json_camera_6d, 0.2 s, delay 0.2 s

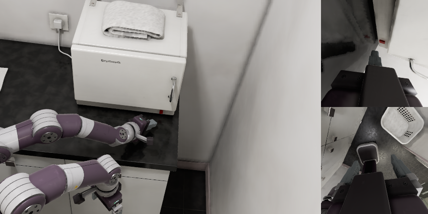R -173 317 1243, -11 65 75, 66 61 -43, 94. L -33 66 1583, 56 -18 81, 40 -80 -45, 0. Camera 2221, 11 -65 -75
{"right": {"position": [-0.173, 0.317, 1.243], "rotation": [0.741, -0.447, 0.501, 0.662, 0.612, -0.433], "gripper": 0.094}, "left": {"position": [-0.033, 0.066, 1.583], "rotation": [-0.723, -0.577, 0.380, 0.398, -0.797, -0.454], "gripper": 0.000}}

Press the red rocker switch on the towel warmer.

{"right": {"position": [-0.173, 0.317, 1.243], "rotation": [0.741, -0.448, 0.500, 0.662, 0.612, -0.433], "gripper": 0.094}, "left": {"position": [-0.021, 0.059, 1.596], "rotation": [-0.723, -0.577, 0.380, 0.398, -0.797, -0.454], "gripper": 0.000}}
